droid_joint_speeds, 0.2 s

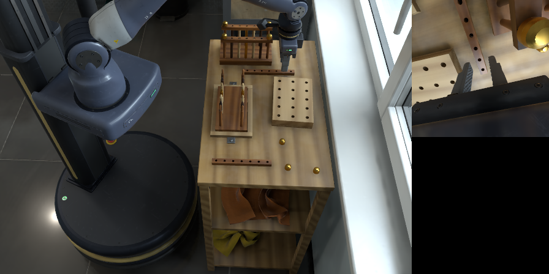R joints -44 63 59 0 58 20, 478 405 44, 1 0 -100, -41 91 0, 32. Torso joints 467. Base. Camera 749 -577 992, -31 51 -80, 88 47 -4

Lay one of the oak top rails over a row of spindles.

[0.02, 0.14, -0.03, 0.00, -0.09, 0.02, 0.71, 0.000, 0.000, 0.000, 0.00]
